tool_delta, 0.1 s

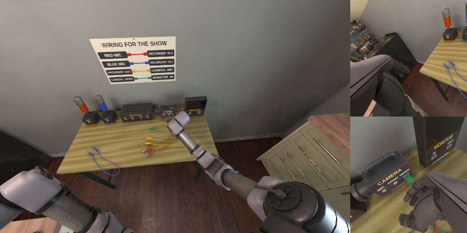R -41 681 551, -71 68 19, 59 42 69, 26, tips 15 27 124, 22 67 125, 5 67 125, -11 40 66, -27 38 59. L -448 469 73, -4 100 9, 92 7 -40, 96, tips 15 12 123, 26 -105 124, 5 -106 125, -16 -106 122, -40 -102 103. Base. Head -46 49. Camera 780, 0 75 66, 100 0 0

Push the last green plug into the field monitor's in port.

R502484517498494480500t500499500i500501500m500500500r500500499l500500500 L500500500 B500500500
